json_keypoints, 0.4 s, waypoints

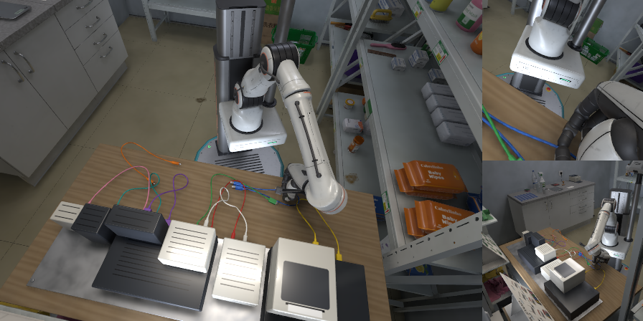R 509 29 9, -5 -15 -99, -94 34 0, 0, tips 24 57 155, 26 75 157, 9 63 90, -14 59 80, -31 59 73. Base. Camera 866 -269 810, -54 18 -82, 23 97 5
{"arm": {"points": [515.4, 47.8, 127.5, 518.4, 25.9, 9.1, 499.6, 32.8, 9.1], "thumb": [24.0, 56.7, 154.8], "index": [26.3, 75.4, 157.2], "middle": [9.3, 63.1, 89.6], "ring": [-14.4, 59.2, 80.2], "little": [-31.1, 59.4, 72.7]}, "base": [0.0, 0.0, 0.000]}

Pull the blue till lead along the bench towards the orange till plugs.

{"arm": {"points": [514.6, 45.0, 147.8, 517.3, 23.0, 29.4, 498.6, 29.9, 29.4], "thumb": [25.0, 60.8, 152.7], "index": [27.3, 70.4, 155.1], "middle": [9.4, 62.8, 92.2], "ring": [-14.5, 60.1, 82.1], "little": [-30.1, 58.4, 73.7]}, "base": [0.2, 0.0, 0.000]}
